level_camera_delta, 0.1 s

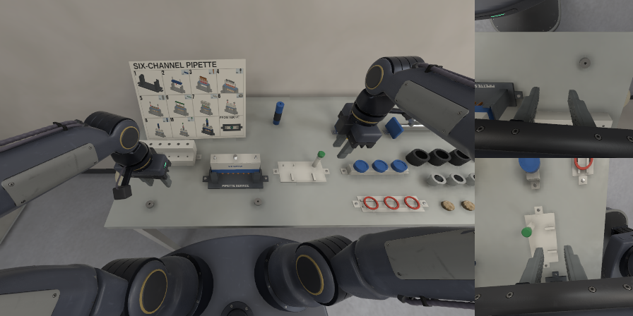R 294 430 328, 0 100 0, 1 0 -100, 30. L -223 483 250, 3 100 6, -100 2 8, 42. Base. Head -6 55. Camera 1407, 0 82 57, 100 0 0

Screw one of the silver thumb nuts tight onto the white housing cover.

R500500500500500500500 L459515482494459501500 B500500500 E500500
